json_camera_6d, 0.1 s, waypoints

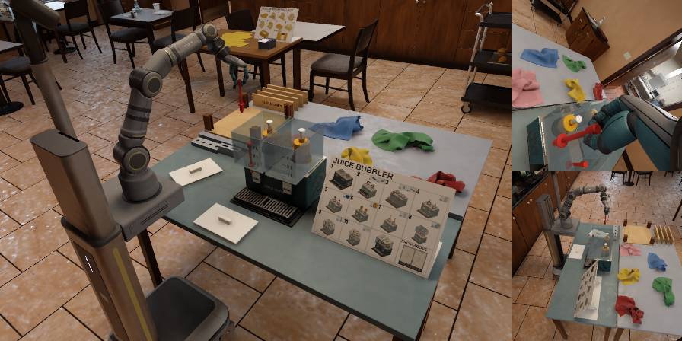R -63 -348 1498, 6 88 47, 99 0 -12, 11, tips 13 26 104, 18 51 106, 3 49 106. Base. Camera 1005, -7 -83 -55
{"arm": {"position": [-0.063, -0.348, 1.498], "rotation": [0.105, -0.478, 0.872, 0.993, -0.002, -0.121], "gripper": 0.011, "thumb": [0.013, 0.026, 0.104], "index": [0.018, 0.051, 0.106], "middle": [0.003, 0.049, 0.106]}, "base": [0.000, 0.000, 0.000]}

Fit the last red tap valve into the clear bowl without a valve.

{"arm": {"position": [-0.026, -0.324, 1.442], "rotation": [0.174, -0.470, 0.865, 0.983, 0.034, -0.179], "gripper": 0.000, "thumb": [0.014, 0.036, 0.101], "index": [0.017, 0.044, 0.103], "middle": [0.003, 0.047, 0.104]}, "base": [0.000, 0.001, 0.000]}
